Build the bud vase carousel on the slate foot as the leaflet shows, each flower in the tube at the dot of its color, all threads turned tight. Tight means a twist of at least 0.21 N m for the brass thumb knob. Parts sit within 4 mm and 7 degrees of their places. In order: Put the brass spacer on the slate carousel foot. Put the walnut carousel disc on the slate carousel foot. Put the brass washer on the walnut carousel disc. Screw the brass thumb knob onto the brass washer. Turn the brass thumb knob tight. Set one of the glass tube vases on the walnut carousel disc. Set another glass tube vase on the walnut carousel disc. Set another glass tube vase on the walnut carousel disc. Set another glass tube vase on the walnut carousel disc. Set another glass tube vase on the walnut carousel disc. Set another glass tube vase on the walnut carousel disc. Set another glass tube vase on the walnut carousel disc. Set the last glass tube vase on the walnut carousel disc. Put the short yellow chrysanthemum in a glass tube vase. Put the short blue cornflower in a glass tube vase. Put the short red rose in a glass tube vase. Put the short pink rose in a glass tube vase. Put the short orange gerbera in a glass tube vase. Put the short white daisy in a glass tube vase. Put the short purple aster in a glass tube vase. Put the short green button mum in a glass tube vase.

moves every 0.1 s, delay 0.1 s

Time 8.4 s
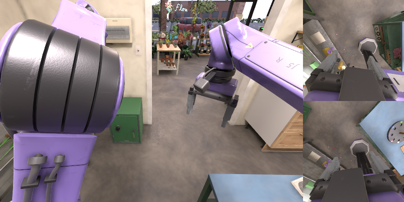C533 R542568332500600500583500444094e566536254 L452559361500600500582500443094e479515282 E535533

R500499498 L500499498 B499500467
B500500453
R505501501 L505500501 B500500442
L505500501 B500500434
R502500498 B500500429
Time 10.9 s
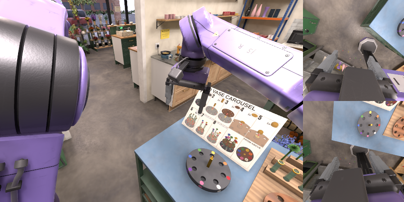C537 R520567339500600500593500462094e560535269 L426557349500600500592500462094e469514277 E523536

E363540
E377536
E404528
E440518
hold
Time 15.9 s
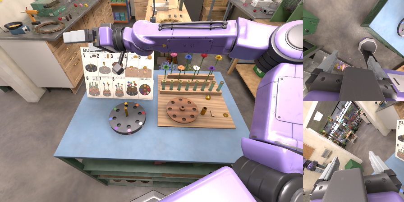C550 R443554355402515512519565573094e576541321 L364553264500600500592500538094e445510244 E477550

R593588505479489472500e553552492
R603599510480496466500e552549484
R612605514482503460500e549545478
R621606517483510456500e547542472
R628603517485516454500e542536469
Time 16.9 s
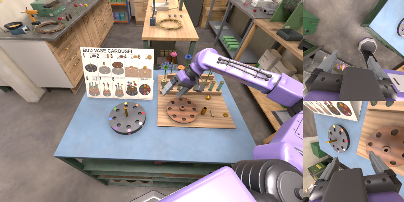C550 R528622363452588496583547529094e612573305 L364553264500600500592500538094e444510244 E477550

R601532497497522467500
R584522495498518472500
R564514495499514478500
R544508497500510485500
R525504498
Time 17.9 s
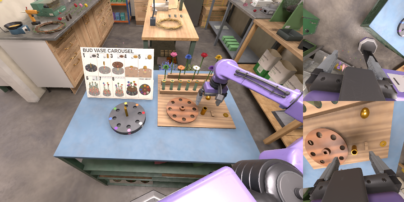C550 R573636362500600500600500496094e620577292 L364553264500600500592500538094e444510244 E477550

R502521498499500499460
R503531498499500499463
R503534498
R502533499
R501528499
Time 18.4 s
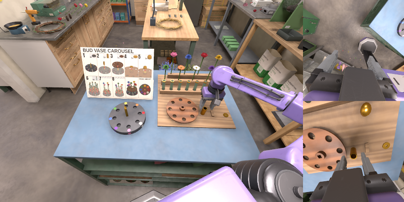C550 R574645361501600499600499496047e620578293 L364553264500600500592500538094e444510244 E477550

R500519499
hold
hold
R500501500501500500460
R500500500501500500460
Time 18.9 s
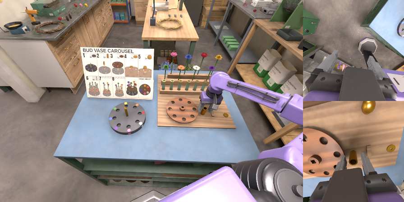C550 R574652361501600499600499496047e619578294 L364553264500600500592500538094e444510244 E477550

R500500500500500500460
R501500500500500500477
hold
hold
R500500500
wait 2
R500484500
R498468500
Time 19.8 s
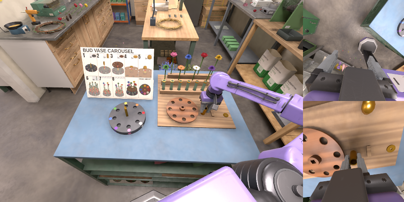C550 R574652361501600500600499496023e619578294 L364553264500600500592500538094e444510244 E477550

R491451500
R481444498
R465448498
R449459497
R438472497
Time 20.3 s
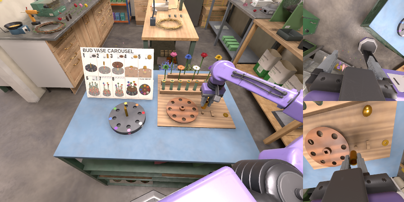C550 R569635361500600500600500496023e619577294 L364553264500600500592500538094e444510244 E477550

R431481496
R429488495
R428491495e466485540
R428492495
R427492495
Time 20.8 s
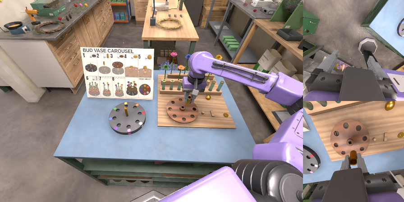C550 R543627360501600500600499496023e609570309 L364553264500600500592500538094e445510244 E477550

R427493495
R427493496e448487535
R427493495
R427493495
R427493495e440489524
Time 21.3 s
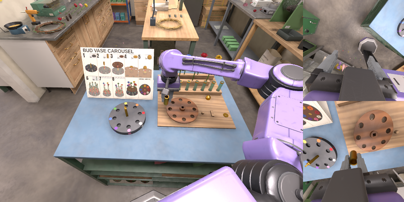C550 R515625358501600500600499496023e590565323 L364553264500600500592500538094e445510244 E477550

R427492496500500501500e438491520
R426493496e435493516
R426493496e433495512
R427494496e433496507
R431496496e436497502
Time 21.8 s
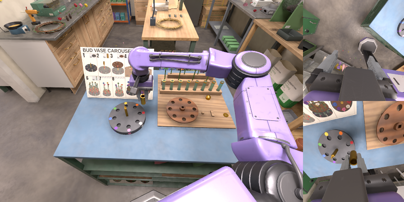C550 R486622356501600499600499496023e565560331 L364553264500600500592500538094e445510244 E477550

R445502497e447502500
R461508497
R478508499
R490506500
hold
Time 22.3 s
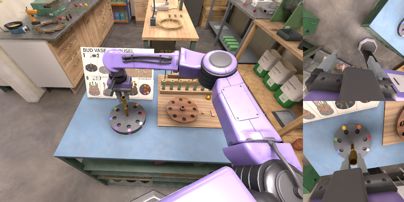C550 R466623355501600499600499496023e546561332 L364553264500600500592500538094e445510244 E477550

R499501501
hold
hold
hold
hold
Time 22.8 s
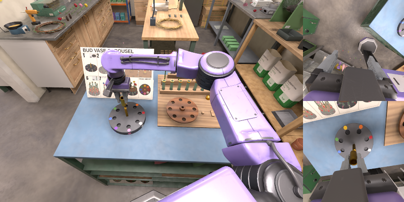C550 R465623355500600500600500496023e545561332 L364553264500600500592500538094e445510244 E477550

hold
R502505498
R503511496
R503515496
R502517497
R501518499
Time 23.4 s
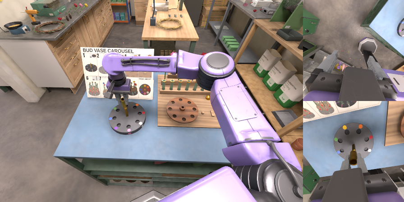C550 R466626355500600500600500496023e546562332 L364553264500600500592500538094e445510244 E477550

R500521500e500513502
R500528500e500516502
R500536500e499519502
R500539500e497521502
R500536499e499518501
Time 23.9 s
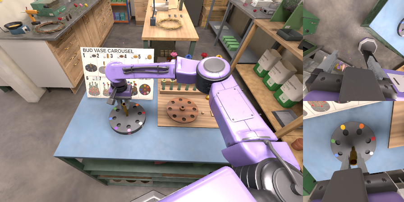C550 R466635354500600499600500496023e545567333 L364553264500600500592500538094e444510244 E477550

R500528499e498516501
R500520499
R500512499
hold
hold
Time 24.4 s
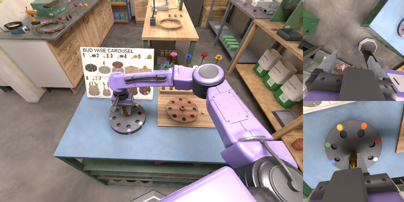C550 R466646354500600500600500496023e544573333 L364553264500600500592500538094e444510244 E477550

hold
R500500500
hold
R500500500500500500523
hold
hold
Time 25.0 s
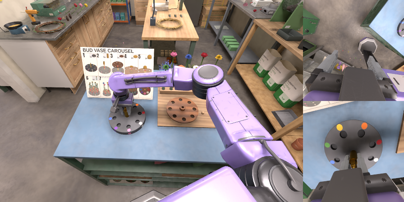C550 R466647354500600500600500496040e544573333 L364553264500600500592500538094e444510244 E477550

hold
R500497500
R500484500
R500467500
R500449500e505474498
R501437499e506470497
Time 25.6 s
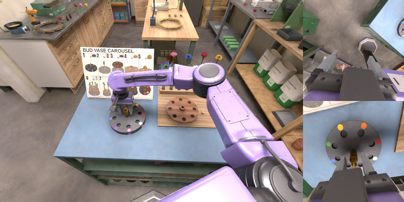C550 R466643354500600500600500496046e545571333 L364553264500600500592500538094e444510244 E477550

R506430500e509467496
R513431502500500500510e515467495
R530443505e529473496
R546460507e544481496
R559484509e554494497
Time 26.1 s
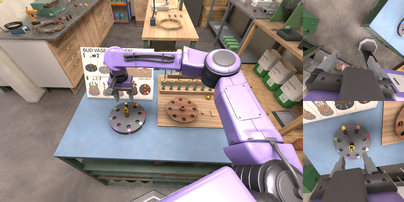C550 R469618355500600500600500496056e550559332 L364553264500600500592500538094e445510244 E477550

R566504510e559505496
R569518511e560514494
R569526511e560517490
R569529511e557518487
R568530510e556519483
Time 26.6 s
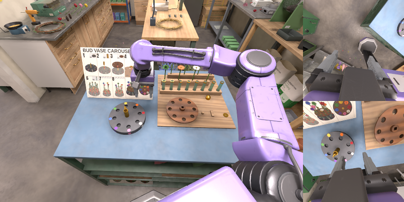C550 R493618359500600500600500496056e572560330 L364553264500600500592500538094e444510244 E477550

R568530510e553519480
R569530510e551521477
R568529510e547520475
R567530510e544520473
R565533510
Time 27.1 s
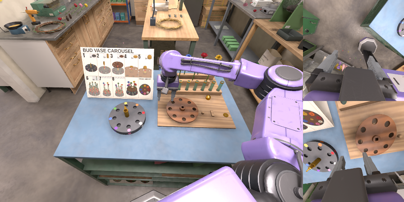C550 R520629363500600500600500496056e593568322 L364553264500600500592500538094e444510244 E477550

R560535509
R546534507
R531531505
R517522502
hold
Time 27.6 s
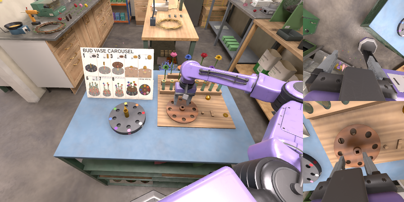C550 R541642367500600500600500496056e604574314 L364553264500600500592500538094e444510244 E477550

R502505500
hold
hold
hold
hold
R501508498
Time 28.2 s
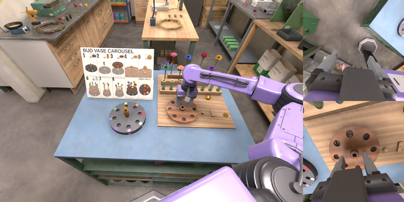C550 R543646367500600500600500496056e605575313 L364553264500600500592500538094e444510244 E477550

R502516497
R502522496
R502522497
R501517499
hold
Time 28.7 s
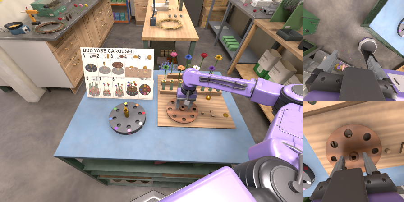C550 R544651366500600500600500496056e605576313 L364553264500600500592500538094e445510244 E477550

hold
R500501500501500500460
R500500499501500500460
R500500499500500500460
R500500500500500500490
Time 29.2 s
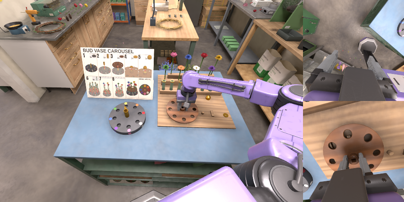C550 R544654366500600500600500496029e605576313 L364553264500600500592500538094e445510244 E477550

R500500500500500500490
R500500500500500500490
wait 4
R497484500
R492468499500499500500
R478455497500497500500
R464452494500496500500e485489513
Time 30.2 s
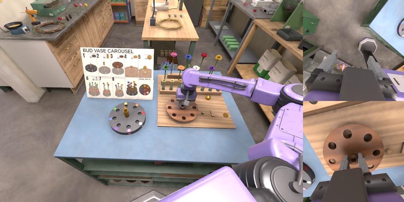C550 R542648365500600500600500497029e605575313 L364553264500600500592500538094e444510244 E477550

R449456492500495500500e476487520
R439464491500495500500e466487526
R433471490500494500500e460487528
R430476490500494500500
R429479489500494500500
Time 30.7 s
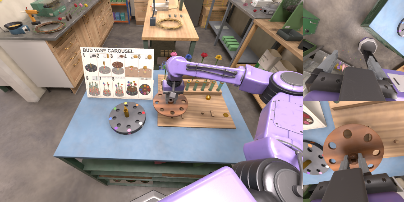C550 R522633363501600500600499503029e596570320 L364553264500600500592500538094e445510244 E477550

R428479489500495501500
R429480489500495501500e443487521
R428480489500495501500e442489517
R428482489500494501500e438491514
R428484489500494501500e436492510
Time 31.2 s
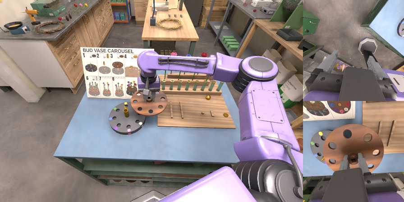C550 R494625359501600500599500511029e575564330 L364553264500600500592500538094e445510244 E477550

R429491489501494501500e436495506
R433500489501495500500e438500502
R448510492501496500500
R466517495
R483516498500498501500
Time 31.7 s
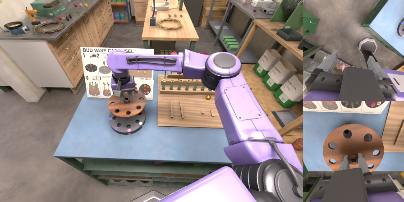C550 R469624355501600500598499518029e550562332 L364553264500600500592500538094e445510244 E477550

R494511500
hold
hold
hold
hold
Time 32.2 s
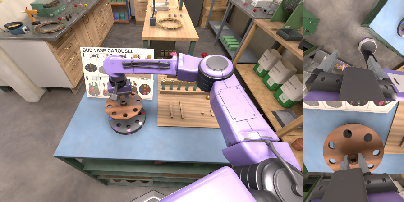C550 R466628355500600500598500519029e546565332 L364553264500600500592500538094e444510244 E477550

hold
hold
hold
hold
R500500499
R500502499
